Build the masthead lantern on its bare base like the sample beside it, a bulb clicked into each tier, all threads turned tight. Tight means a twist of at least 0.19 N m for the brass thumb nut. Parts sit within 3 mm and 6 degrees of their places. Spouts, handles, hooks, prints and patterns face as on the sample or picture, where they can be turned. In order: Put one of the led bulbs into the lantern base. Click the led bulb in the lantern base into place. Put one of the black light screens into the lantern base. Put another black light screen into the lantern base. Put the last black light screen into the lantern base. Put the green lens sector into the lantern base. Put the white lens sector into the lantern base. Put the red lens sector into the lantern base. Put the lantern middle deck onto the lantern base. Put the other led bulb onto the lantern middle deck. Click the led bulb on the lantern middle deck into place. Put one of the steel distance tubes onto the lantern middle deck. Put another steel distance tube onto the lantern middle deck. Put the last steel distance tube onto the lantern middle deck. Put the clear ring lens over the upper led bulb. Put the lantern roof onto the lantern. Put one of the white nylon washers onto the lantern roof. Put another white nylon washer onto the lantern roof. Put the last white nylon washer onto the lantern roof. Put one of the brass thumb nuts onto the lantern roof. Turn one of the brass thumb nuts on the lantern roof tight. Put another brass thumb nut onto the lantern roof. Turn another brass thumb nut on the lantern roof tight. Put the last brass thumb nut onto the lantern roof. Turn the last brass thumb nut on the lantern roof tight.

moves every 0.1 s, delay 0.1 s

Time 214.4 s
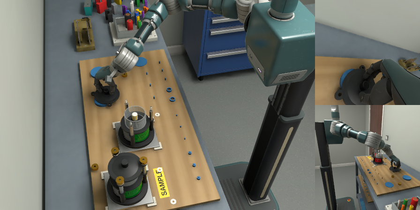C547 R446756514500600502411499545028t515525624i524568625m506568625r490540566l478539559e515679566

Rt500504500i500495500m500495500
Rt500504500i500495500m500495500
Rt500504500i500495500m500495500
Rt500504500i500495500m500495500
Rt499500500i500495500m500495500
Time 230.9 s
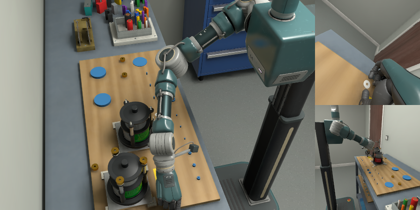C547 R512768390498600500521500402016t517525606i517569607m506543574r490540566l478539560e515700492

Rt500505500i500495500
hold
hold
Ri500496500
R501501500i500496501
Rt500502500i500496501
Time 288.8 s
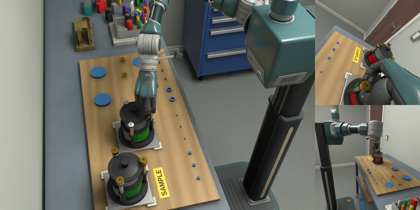C547 R494727463498600500502500400027t515526624i524568625m506568625r490540566l478539559e512662564

R500500499501460500500e492530484
R501500499500454500500
R502500499500450500500
R502499499500453500500
R501499499500461500500
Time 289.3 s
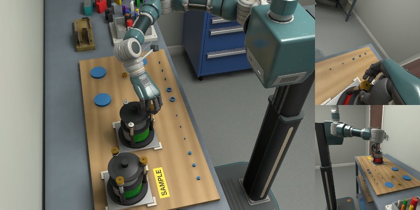C547 R494727463499600499574500433027t515526624i524568625m506568625r490540566l478539559e506673551

R501500499500475501500e492500477
R501500500500489501500
hold
hold
hold
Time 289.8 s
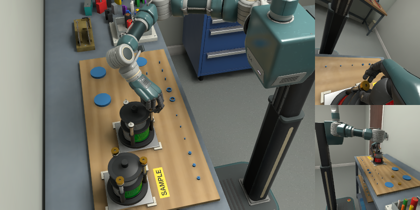C547 R494727463499600499587501451027t515526624i524568625m506568625r490540566l478539559e504673545

Rt500504500i500495500m500496500
hold
Rt500504500i500495500m500496500
Rt500504500i500495500m500496500
Rt500499500i499500500m500496500
Rm500496500
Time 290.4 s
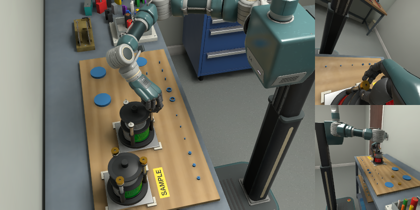C547 R494727463499600499587501451019t515529625i524563626m506563625r490540566l478539559e504673545

Rt501508498i499495499m500498499
Rt502520494i499489497m500493496r500500497l501500498
Rt502524492i498487496m500490495
Rr500500497l501500497
R502500499501504500500i498487496r500500497
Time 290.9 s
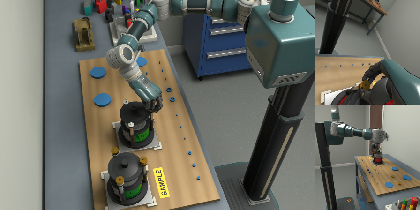C547 R494727463499600499587501451016t515531624i524562626m506562625r490540563l479539557e504673545

R502500500501509500500r500500497l501500498
R502500500500516500500r500500497l500500498
R501500500500522500500r500500497l500500498
R501499500500525500500t505525491i497487495m499488495l500500498e508496522
R501499499500526500500t507528489i497486494m499486494r500501497l500501498
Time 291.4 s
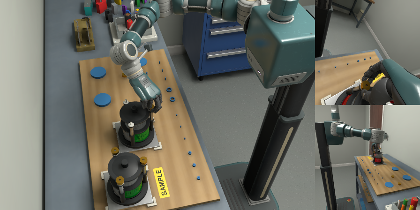C547 R494727463499600500568501427016t512531624i525561626m506563625r490540559l479540554e506673553

R501500499500526501500t508531487i496484494m499484493l500501498
R501500499500526501500m499485493l500501498
R501499499500526500500t508531487r499501499
R501500499500526500500i497483493l500501499e508490517
R501500499500526501500
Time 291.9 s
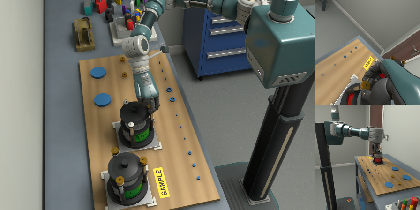C547 R494727463499600500527501404016t513531624i523562626m505562625r490541557l478541552e511669562

R501499499500526501500t508530487r500502499
R501499499500526500500
R501500499500526500500
R501499499500527500500
R501500499500527500500
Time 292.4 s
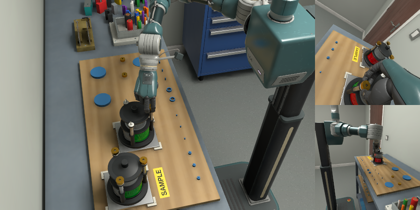C547 R494727463498600501480500402015t512531624i524561625m505562625r490543556l478542551e513666566

R501500499500522500500
R501499499500515500500t510531487
R501499499500511500500
R501499499500510500500t512531487i497482493m501487494
R502499499500509501500
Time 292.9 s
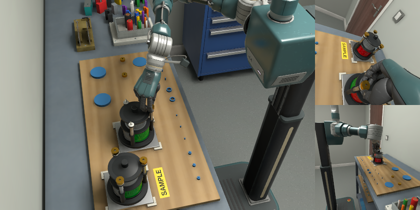C547 R494727463499600500455500411015t511531624i524562625m505560624r490543556l478542551e513667566

R502500499501509501500
R503500499501513500500t513531487e497500494
R503499498500520500500
R502499498500525500500t515531486i496482492
R502499498500527500500
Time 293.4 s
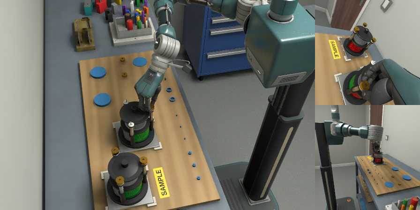C547 R494727463499600501430500429015t510531624i524561625m507561624r490543556l478542551e511669563

R502499498500527500500
R501500499500526500500e491503481
R501500499501523500500
R501499499501518500500t514532486i497483494
R501499499500511500500
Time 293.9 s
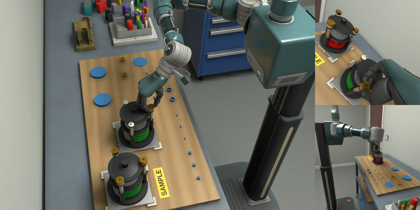C547 R494727463499600501407500464016t513531624i524560625m507562625r490543556l478542551e507671553

hold
R501500499500499500500
hold
Rt515533485m498485493
hold
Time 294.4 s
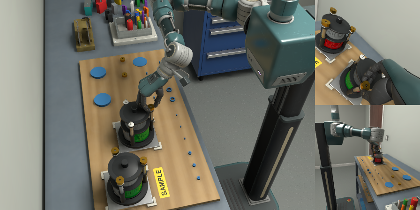C547 R494727463499600501406500465016t514531624i524560625m507562625r490543556l478542551e507671553

hold
Rt511524491i497488495m500490496
Rt503507498i499496499m501497499
Rt500499500i500501500m501501500
Rt500499500i500501500m500502500
Rt501499500i500502500m500502500
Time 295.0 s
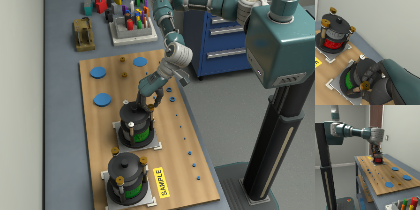C547 R494727463499600501406500465019t513528624i525561626m506563625r490543556l478542551e506671553

Rt501499500i500503500m500503500
Rt502495500i500508500m500506500r500499502l500499501
Rt502495500i499507500r500497503
Rt502497500m500503500r500498506l501498505
R502499500t501500500i499501500r500499504l501499504
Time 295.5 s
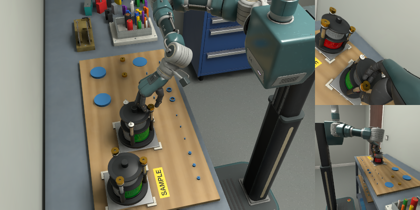C547 R494727463499600501406500466031t515523624i524569626m506569625r490541558l478541552e506671553

Rr500500503
Rr500500502l500500502
R501498499r500500502
R501492499r500500502l500500502
R500487501r500500502
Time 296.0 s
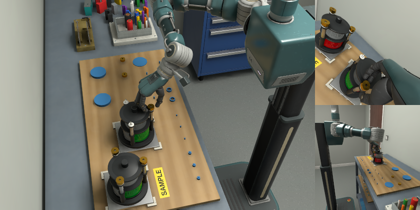C547 R494726463499600501406500466031t515524624i524569626m506569625r490541563l478540557e506671553

R497485510500498500500r500500502l500500502
R493488522501497500500r500500502
R489499535500496500500
R486511543500494500500l501500501e530499547
R485517546500494500500
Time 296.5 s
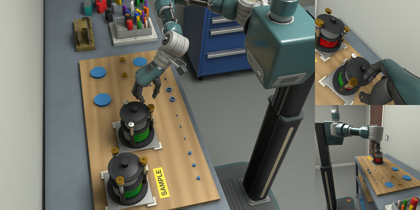C547 R490723474500600501408500461031t515524624i524569626m506569625r490541566l478540559e515668570

R484517545500494500500
R484519544500494500500
R484519544500494500500
R484518545501494500500e533499527
R484518545501494501500e531495524
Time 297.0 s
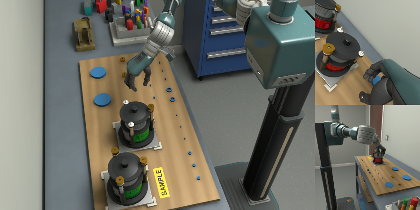C547 R481732499500600501413500451031t515524624i524569626m506569625r490541566l479539560e534669588

R484519545500494501500
R484518545500495500500
R484518545500495500500
R484518545500494500500
R484518545500494501500
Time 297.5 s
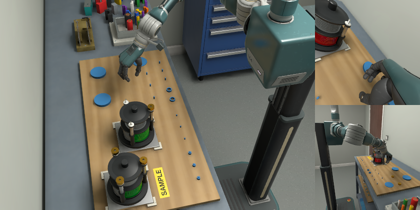C547 R472743524500600502419501442031t515524624i524569626m506569625r490541566l479539560e545668596

R484519544501494501500
R486520540501494500500
R488519533500495500500
R493516521500497501500
R497512510
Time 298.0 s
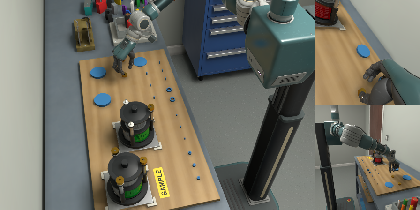C547 R464753546499600502425501434031t515524624i524569626m506569625r490541566l479539560e547670597

R500506502
R501502500501499500500
hold
hold
hold
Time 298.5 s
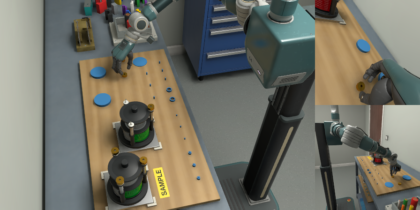C547 R463756548499600503426501433031t515524624i524569626m506569625r490541566l479539560e546671596

hold
R502498498
hold
R501498498
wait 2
R502500499t500499500i500501500m500501500
R501503499t500498500i500502500m500503500
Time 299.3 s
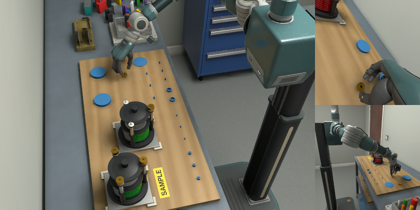C547 R463756548499600503426501433031t515524624i524569626m506569625r490541566l479539560e546670596

R501507499
R501511498
R501512498i500501500
R501510499
R502508499e494499497
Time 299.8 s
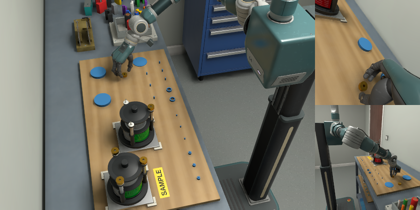C547 R463761548499600503426501433035t515522624i524572626m506572625r490541566l479539560e544672595

R502504499e496499498
hold
hold
hold
R502499499499500500500t500503500i500496500m500498500
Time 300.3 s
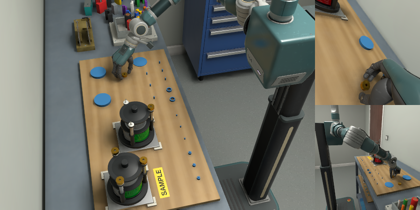C547 R463762548499600503426501433035t515522624i524572626m506572625r490541566l479539560e543672595

Rt500505500i500494500m500496500
R501499499i500494500
Rt500504500i500494500m500496500
R501499498t500504500i500494500m500496500
Rt500504500i500494499m500496500
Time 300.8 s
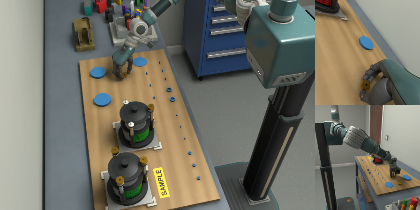C547 R463762548499600502426500433024t515527624i524565626m506568625r490541566l479539560e543672595

Rt500504500i500493499m500496500
Rt500499500i500499500m500496501
Rm500496501
Rm500495500
Rt500503499i500497499m500499499
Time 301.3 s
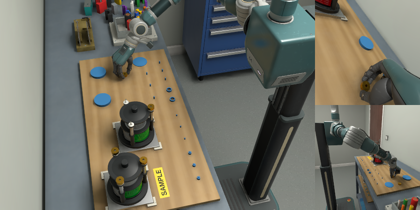C547 R463762548499600502426500433020t515527625i524562626m506562626r490541566l479539560e543672595

Rt501509498i499495498m500498498r500500499l500500499
Rt501514497i499493498m500497498r500500497l500500497
Rm500495498
R502498499t501510498i499495499m500496499r500500497
R502492499r500500497l501501498
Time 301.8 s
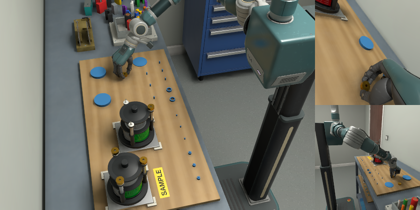C547 R463762548499600502426500433017t515529624i524561626m506562625r490540563l479540557e543672595

R501485497i499494498l501501498
R502476487501499500500r500500497l501501498
R504471475501497500500r500500497l500500498
R505468465500495500500
R506468460500495500500m500496498r500501497l500500498
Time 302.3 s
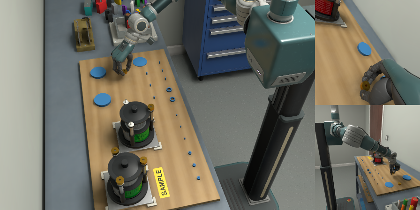C547 R463752541499600502427501431018t515529624i524561625m506562625r490540559l479540554e544669595

R506469457500494500500
R507470456500494500500
R506470456500494500500r499501499l500501498
R506471456500494500500e482493489
R507472456500494500500e480490487
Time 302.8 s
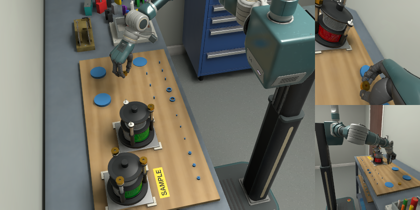C547 R466736518499600502435501424018t515529624i524561625m506561625r490542557l478541552e537667591

R507473455500494500500r500501499
R507475454500494500500
R506476453500494500500
R506480452500494500500
R507485451500493500500
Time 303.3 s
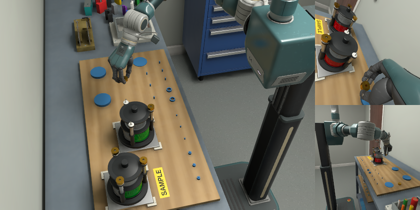C547 R468722494498600502444501417018t515529624i524561625m506561625r490543556l478542551e524663580

R507491453499494500500e476496473
R506497459499495500500e480496475
R505503472500496500500
R504504484
R502502493
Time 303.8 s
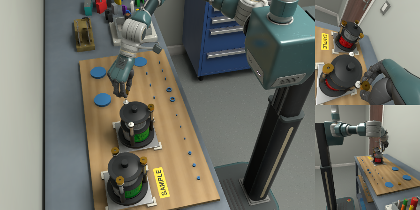C547 R470720473499600502452501412017t515529624i524561625m506561625r490543556l478542551e515662569

hold
hold
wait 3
R501500500
hold
hold
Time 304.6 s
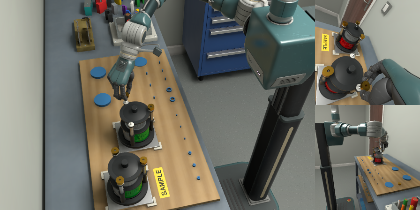C547 R470721473499600501452500412017t515529624i524561625m506561625r490543556l478542551e514662568

hold
R502501498
R501503498499499499500
R501505498499499498500
R501504498
R502504498500500499500
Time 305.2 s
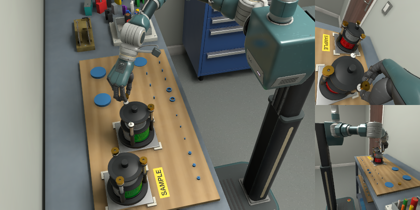C547 R470723472500600500453500412017t515529624i524561625m506561625r490543556l478542551e514663568

R502505499
R501505500
R501505500
R501504499
hold
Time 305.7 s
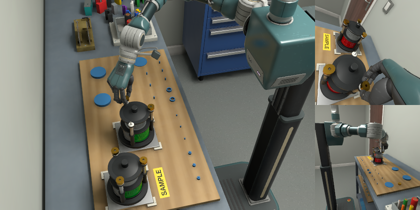C547 R470726472501600500453501412018t515529624i524561626m506562625r490543556l478542551e514664568

hold
Rm500497499
Rt500505499i499497499m500498499
Rt500499500i500501500m500501500
hold
Rt500498500i500502500m500502500
Rt500498500i500502500m500502500
Rt500497500i500503500m500503500
Rt500497500i500505500m500504500r500500501l500500501
Rt500499500r500500503l500499503
R502500499r500499503l501497504
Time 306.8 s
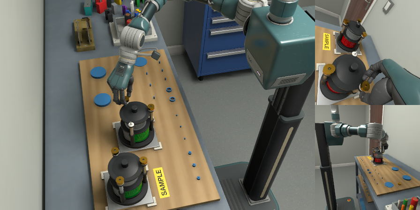C547 R470726472501600500453501412028t515524625i524567626m506567625r490542557l478541552e514664568

Rt500501500m500501500r500498507l501498505
R494499501500500501500r500499504l500499503
R483498504500500503500r500500504l500500502
R488499499i499500500r500500502l500500502
R506500489r500500502
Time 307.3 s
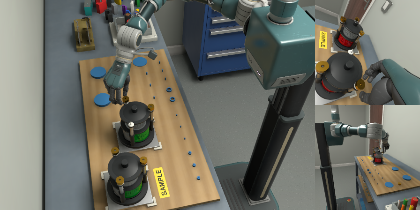C547 R466726473499600500453500412028t515525625i524568626m506568625r490541563l478539556e514665567

R521499483r500500502
R527499484r500500502l501500502
R526499493t506505499r500499501
R520499508t505507499r500499501e509497514
R505500518t501502500
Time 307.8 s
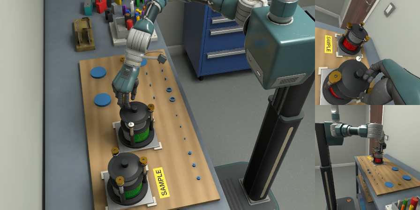C547 R476726469498600500453500412028t515525624i523568626m506568625r490540566l479539559e514664568

R489500518
R479501514
R474501514
R477500506m499494499
R483500491m500498500
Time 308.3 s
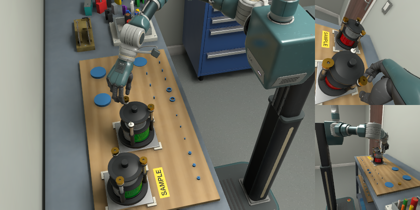C547 R466726477499600500453499412029t515526625i524570626m506568625r490540566l479539560e515665570

R498499480m500499500
R514499480501500501500m500501500
R524499484e497496497
R528499486e498496498
R526499493t507504500e502499504
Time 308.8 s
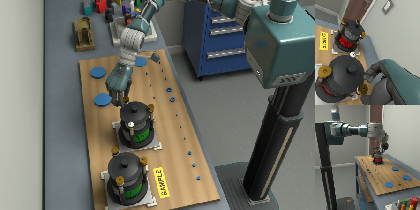C547 R472726469498600501453500412033t511520625i523568626m506568625r490540566l479539560e512664566

R520499508t506506499e509501514
R505500518t501502500e511501517
R489500518e507501511
R478500514t499499500e502501504
R473501514m499494499e501501502
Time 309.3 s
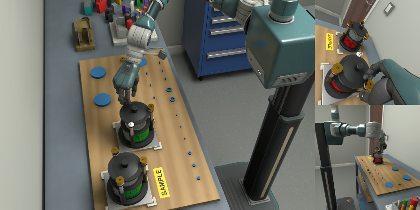C547 R472726474498600500454499411031t516526625i524570626m507573626r490540566l479539560e516664570

R477500505m499493498e496500495
R484500491m500498500
R498499480
R514500480m500501500
R524499484
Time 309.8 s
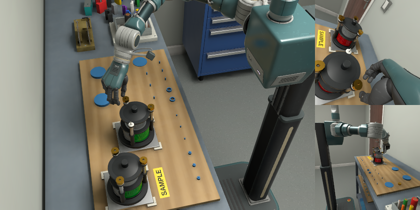C547 R466726471498600501453500412029t513524624i523568626m506568626r490540566l479539560e512664566

R528499486
R526499494t507506500
R520500508t505507499
R505500518t501502500
R489500518t499500500e507498511
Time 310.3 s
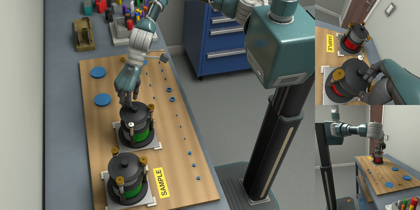C547 R476726472498600501453500412027t516526624i523568626m506569625r490540566l479539560e515664570

R478500515e502498504
R473501515e501500502
R477501505m500493499e496502496
R483500490i499494499m500498500e490501485
R498499479m501500500e489500484
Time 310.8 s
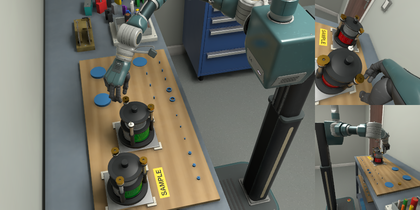C547 R465726475499600500453500412027t515526624i523568626m506567625r490540566l479539560e514664568

R514498480i500500499m500501500e494499491
R524499484e498499497
R528499486i500501500e499499499
R527499494t508505500e503500505
R520499508t507507499e509501513
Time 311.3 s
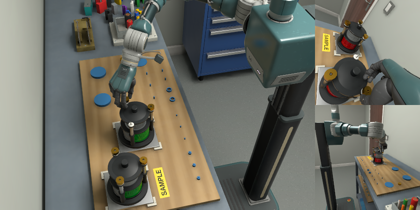C547 R473726468498600500453499412031t513522625i523568625m506568625r490540566l479539560e512663565

R505501519t502502500e512499517
R489500519t499500500
R478500514
R473500514
R477501505m499493498
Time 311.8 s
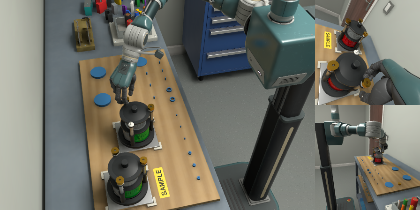C547 R469726476498600500453500411031t515526624i525573626m506569626r490540566l479539560e516663570

R483501490i499494499m500498499
R498499479m501500500
R514499480i500499500m500501500
R524499485
R528499486i500501500
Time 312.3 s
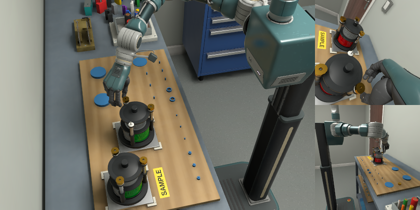C547 R469726470498600501453500412032t509521624i524568625m506568625r490540566l479539560e512663566

R527499494t508505500
R520500508t506507499e509497513
R505500518t501502499
R489500518t499500500
R478500515
